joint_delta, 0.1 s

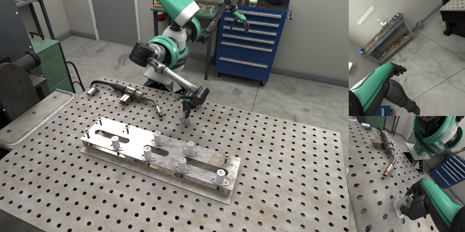R joints 4 119 -17 99 -37 94 52, 307 -445 95, -11 -7 -99, -58 82 0, 14, tips 15 28 124, 15 70 125, 6 44 65, -10 40 58, -21 40 52. L joints 19 56 46 120 69 -115 4, 368 468 230, 0 0 -100, -100 0 0, 96, tips 15 12 123, 21 -106 124, 4 -106 125, -13 -107 122, -28 -104 102. Torso joints 213. Base. Camera 644 -1380 916, -30 70 -64, 92 39 0

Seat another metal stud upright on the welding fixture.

R568532462543524511514486t502516496i502484496m500501498r500501499l500501499
